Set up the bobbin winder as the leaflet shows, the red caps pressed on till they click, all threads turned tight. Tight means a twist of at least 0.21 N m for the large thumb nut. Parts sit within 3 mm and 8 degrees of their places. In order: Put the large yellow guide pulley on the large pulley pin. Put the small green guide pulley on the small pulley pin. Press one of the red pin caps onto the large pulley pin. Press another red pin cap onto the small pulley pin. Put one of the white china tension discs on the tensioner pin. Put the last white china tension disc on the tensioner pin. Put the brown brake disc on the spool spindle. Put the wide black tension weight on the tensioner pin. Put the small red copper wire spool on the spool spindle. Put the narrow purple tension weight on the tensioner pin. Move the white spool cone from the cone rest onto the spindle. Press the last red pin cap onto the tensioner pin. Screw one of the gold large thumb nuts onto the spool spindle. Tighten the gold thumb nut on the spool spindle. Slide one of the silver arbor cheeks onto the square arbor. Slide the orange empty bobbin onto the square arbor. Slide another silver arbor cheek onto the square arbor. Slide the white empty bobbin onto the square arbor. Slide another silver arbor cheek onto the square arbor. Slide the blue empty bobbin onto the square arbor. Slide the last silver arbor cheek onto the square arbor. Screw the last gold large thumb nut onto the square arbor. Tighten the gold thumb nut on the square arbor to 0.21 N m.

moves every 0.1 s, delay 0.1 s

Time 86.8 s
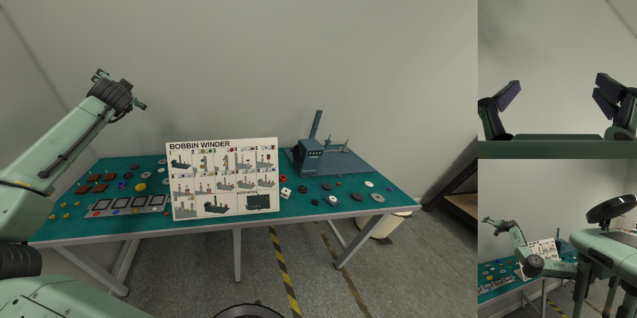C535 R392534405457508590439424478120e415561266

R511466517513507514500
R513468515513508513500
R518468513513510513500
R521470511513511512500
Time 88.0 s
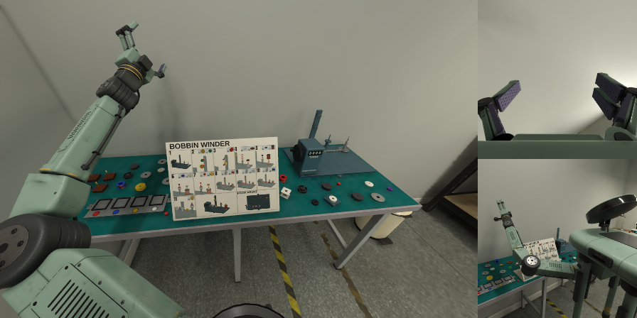C535 R422504416511457590463415464120e417568279

R536502496501515514500e503485499
R534507495499514515500e503483498
R530514495497513515500e504481496
R527519494496511516500
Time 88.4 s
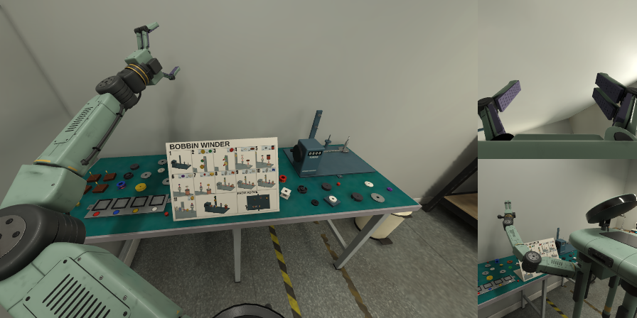C535 R438506414540463584475408471120e419560278

R522523494494509516500
R519527494493508517500
R517529494493507517500
R516530494492507518500
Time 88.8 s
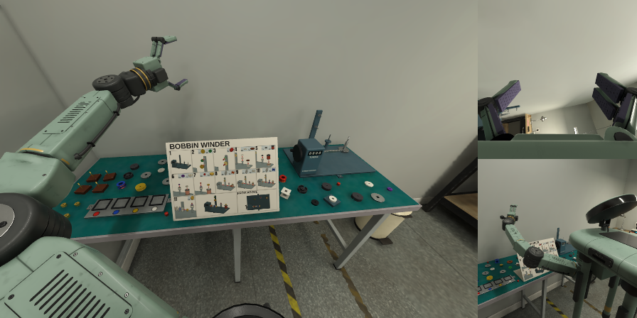C535 R447517411556481581495402481120e420553275

R514530493491507518500
R511530491491506517500e505486498
R507531490491506517500e503493498
R504531489491505517500e501497499
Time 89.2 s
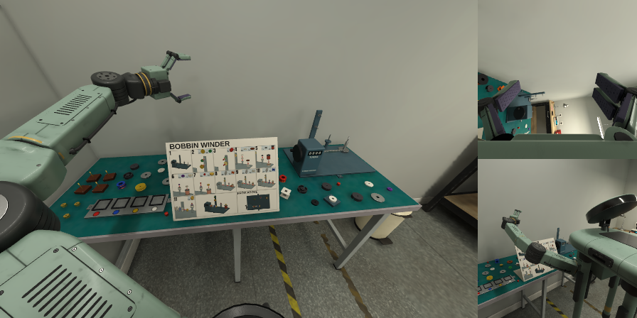C535 R452530408565506576519402492120e422547274

R500530488490505517500e501498499
R497530486490505516500e500499499
R493531484489504516500e500499498
R490532482489503516500e498501498
